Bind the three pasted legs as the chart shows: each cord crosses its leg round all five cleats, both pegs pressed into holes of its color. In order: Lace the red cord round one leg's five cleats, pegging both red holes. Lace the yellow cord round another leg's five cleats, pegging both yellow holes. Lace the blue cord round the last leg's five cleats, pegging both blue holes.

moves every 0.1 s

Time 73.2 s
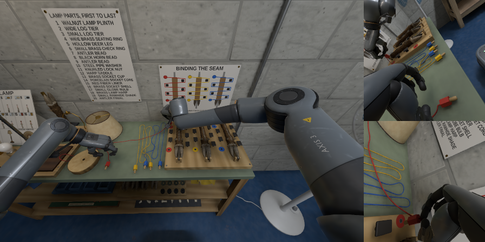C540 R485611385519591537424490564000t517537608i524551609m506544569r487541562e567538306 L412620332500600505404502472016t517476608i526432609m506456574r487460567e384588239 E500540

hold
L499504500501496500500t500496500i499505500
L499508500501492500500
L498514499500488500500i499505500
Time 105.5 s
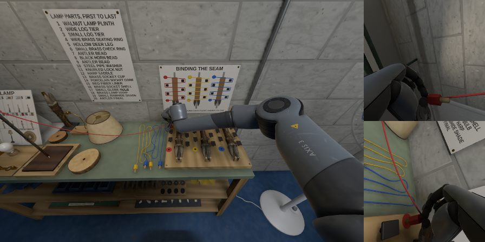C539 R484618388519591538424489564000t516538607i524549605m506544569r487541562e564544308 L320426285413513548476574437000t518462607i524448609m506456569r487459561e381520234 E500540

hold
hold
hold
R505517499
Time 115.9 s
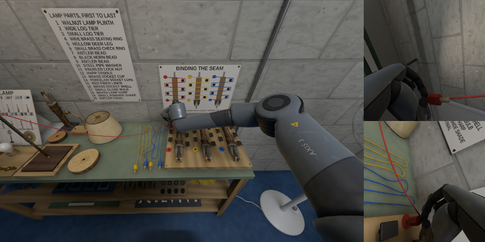C540 R484618387520591537424490564000t515538608i524549607m506544569r487541562e563542307 L320426285413513548476574437000t518462607i524448609m506456569r487459561e381520233 E500540

hold
hold
hold
hold
hold
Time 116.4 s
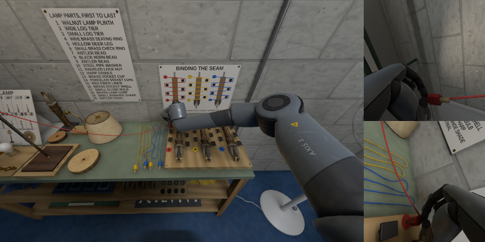C540 R484618387520591537424490564000t515538608i524549607m506544569r487541562e563542307 L320426285413513548476574437000t518462607i524448609m506456569r487459561e381520233 E500540

hold
hold
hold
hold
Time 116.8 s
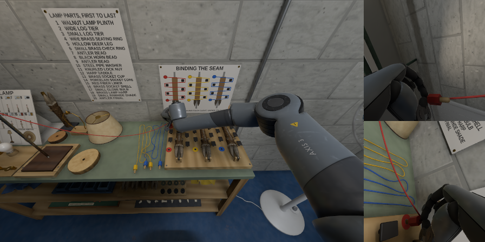C540 R484618387520591537424490564000t515538608i524549607m506544569r487541562e563542307 L320426285413513548476574437000t518462607i524448609m506456569r487459561e381520233 E500540

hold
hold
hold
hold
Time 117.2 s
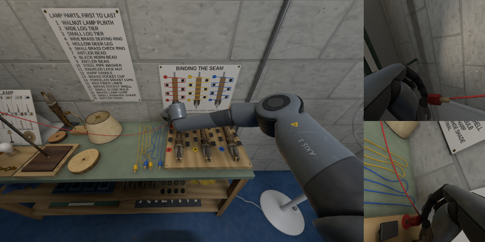C540 R484618387520591537424490564000t515538608i524549607m506544569r487541562e563542307 L320426285413513548476574437000t518462607i524448609m506456569r487459561e381520233 E500540

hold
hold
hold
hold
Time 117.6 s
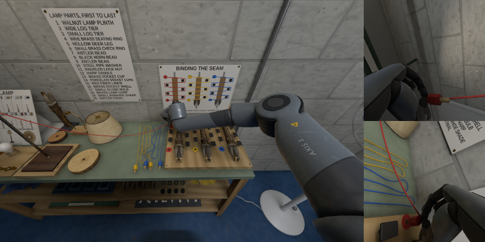C540 R484618387520591537424490564000t515538608i524549607m506544569r487541562e563542307 L320427285413513548476574437000t518462607i524448609m506456569r487459561e381520233 E500540

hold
R499500499
R498501499
R499503499
R500505500
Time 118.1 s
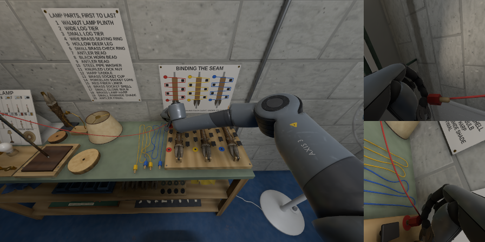C540 R483618387520591537424490564000t515538608i524549607m506544569r487541562e563543307 L320427285413513548476574437000t518462607i524448609m506456569r487459561e381520233 E500540

R501508500
R502511501
R503514501
R504516501i500499501
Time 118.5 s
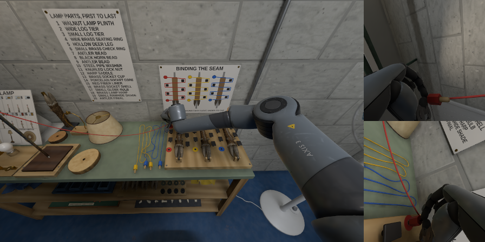C539 R483620388520591538424490564000t515538607i524549607m506544569r487541562e562545308 L320426285413513548476574437000t518462607i524448609m506456569r487459561e381520234 E500540

R505514501 L501500503
R504514501
R504514500
hold
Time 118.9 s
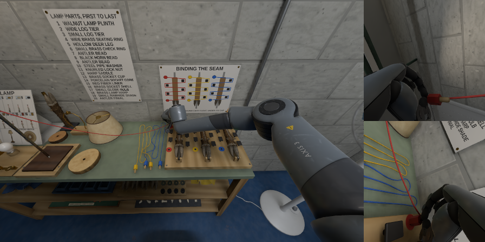C539 R484621388519591538424490564000t515538607i524549607m506544569r487541562e563546308 L320426285413513548476574437000t518462607i524448609m506456569r487459561e381520234 E500540

hold
hold
hold
hold
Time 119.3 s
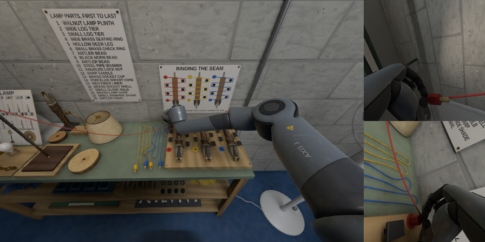C539 R484621388519591538424490564000t515538607i524550607m506544569r487541562e563546308 L320426285413513548476574437000t518462607i524448609m506456569r487459561e381520234 E500540

hold
hold
hold
hold
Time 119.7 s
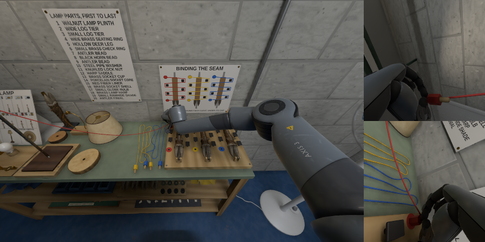C539 R484621388519591538424489564000t515538607i524550607m506544569r487541562e563546308 L320426285413513548476574437000t518462607i524448609m506456569r487459561e381520234 E500540

hold
R502510499 L500500501
hold
hold
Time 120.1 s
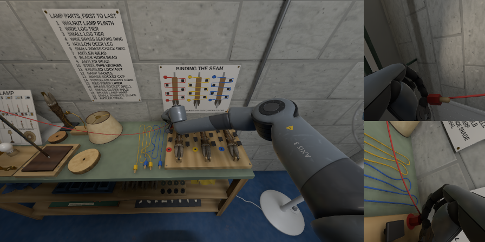C539 R484621388519591538424489564000t515538607i524550607m506544569r487541562e562546308 L320426285413513548476574437000t518462607i524448609m506456569r487459561e381520234 E500540

R503511500
R504513500
R505514500
hold
